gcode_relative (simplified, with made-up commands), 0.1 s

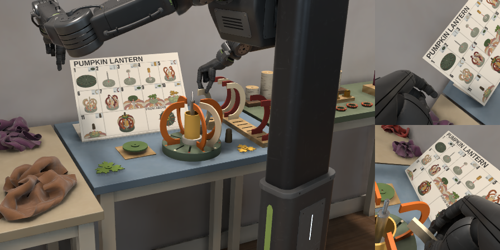R 377 -95 995, -5 21 -98, 95 32 2, 1, tips 13 31 105, 20 46 105, 5 44 106, -9 36 47, -18 35 42. L 574 334 1111, 0 0 -100, -82 57 0, 45, tips 13 0 104, 13 -79 105, 6 -37 62, -8 -34 55, -18 -32 50. Base. Camera -823 1020 1472, 71 -61 -35, -65 -76 1

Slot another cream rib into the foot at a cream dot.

T1 G91 G1 X-0.3 Y0.5 Z-1.0 A0.0 B0.0 C0.0 S0.0
T2 G91 G1 X0.0 Y0.0 Z0.0 A0.0 B0.0 C0.0 S45.7
